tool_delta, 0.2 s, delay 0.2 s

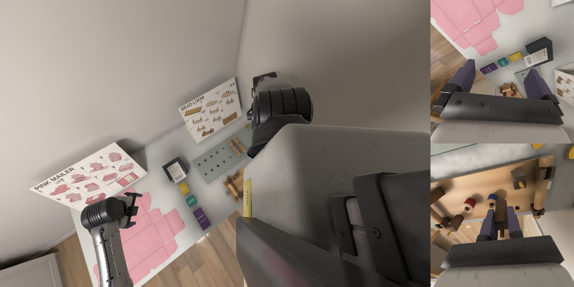R 288 845 194, 0 100 0, 82 0 57, 21. L -337 648 -37, 0 100 0, 7 0 100, 94. Base. Head -86 69. Camera 977, 0 93 36, 100 0 0

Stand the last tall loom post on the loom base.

R439539528500500500479 L500500500
